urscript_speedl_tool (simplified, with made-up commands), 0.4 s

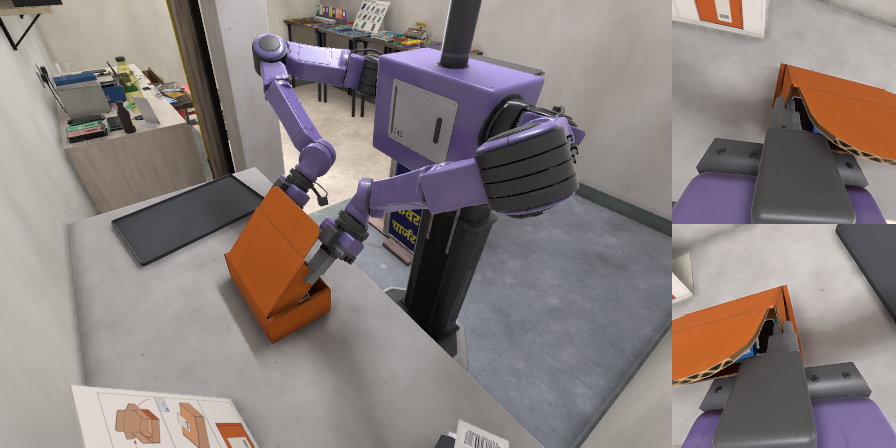R -175 530 657, -62 66 -42, -52 5 85, 2. L -55 529 481, -62 65 -44, -60 -4 80, 2. Base. Camera 1465, 0 63 78, 100 0 0

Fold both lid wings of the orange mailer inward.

right: speedl(in_tool([-0.001, 0.001, -0.002, 0.01, 0.01, -0.01]), a=5)
right: rq_move(142)
left: speedl(in_tool([0.000, 0.000, 0.000, 0.00, 0.01, 0.00]), a=5)
left: rq_move(254)
set_base([0.000, 0.000, 0.000])
